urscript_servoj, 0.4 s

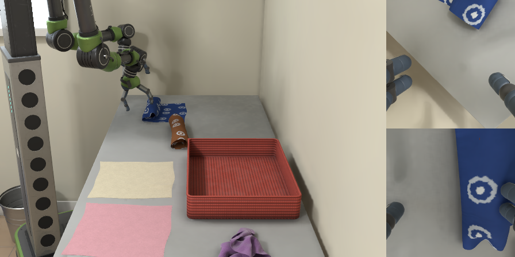R joints -40 4 80 20 -92 68, 389 39 849, 28 -15 -95, 84 -45 31, 102, tips 0 -59 145, 12 60 146, -12 60 146. L joints 12 -5 100 11 -110 -14, 469 236 925, 47 -24 -85, -88 -7 -47, 82, tips 0 50 146, 12 -49 147, -12 -49 147. Torso joints 786. Base. Camera -360 -2001 1587, 42 83 -37, 89 -45 0
servoj([-0.7063, 0.0704, 1.3974, 0.3517, -1.6068, 1.1824]) # right
rq_move(49) # right
set_thumb([0.000, -0.059, 0.145]) # right
set_index([0.012, 0.060, 0.146]) # right
set_middle([-0.012, 0.060, 0.146]) # right
servoj([0.2085, -0.0788, 1.7524, 0.1931, -1.9227, -0.2415]) # left
rq_move(90) # left
set_thumb([0.000, 0.050, 0.146]) # left
set_index([0.012, -0.049, 0.147]) # left
set_middle([-0.012, -0.049, 0.147]) # left
set_torso([0.786])
set_base([0.000, 0.000, 0.0000])

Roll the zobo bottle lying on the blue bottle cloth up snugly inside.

servoj([-0.6430, 0.1062, 1.3327, 0.3477, -1.6068, 1.1145]) # right
rq_move(77) # right
set_index([0.012, 0.057, 0.147]) # right
set_middle([-0.012, 0.056, 0.147]) # right
servoj([0.2086, -0.0775, 1.7517, 0.1932, -1.9236, -0.2414]) # left
